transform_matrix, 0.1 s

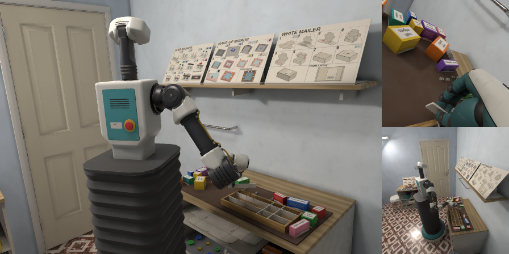R 371 -333 88, 17 6 -98, 92 36 18, 0, tips 15 39 124, 23 53 125, 6 53 126, -10 41 60, -22 40 54. Base. Camera -963 -568 699, 93 31 -21, 31 -95 -6
matrix: -0.363 0.916 0.172 0.371 0.932 0.358 0.060 -0.333 -0.007 0.182 -0.983 0.088; gripper: 0.000; thumb: 0.015 0.039 0.124; index: 0.023 0.053 0.125; middle: 0.006 0.053 0.126; ring: -0.010 0.041 0.060; little: -0.022 0.040 0.054
base: 0.000 0.000 0.000

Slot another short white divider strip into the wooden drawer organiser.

matrix: -0.519 0.835 0.185 0.344 0.855 0.506 0.115 -0.342 0.003 0.218 -0.976 0.088; thumb: 0.016 0.045 0.122; index: 0.023 0.050 0.124; middle: 0.006 0.049 0.124; little: -0.021 0.040 0.054
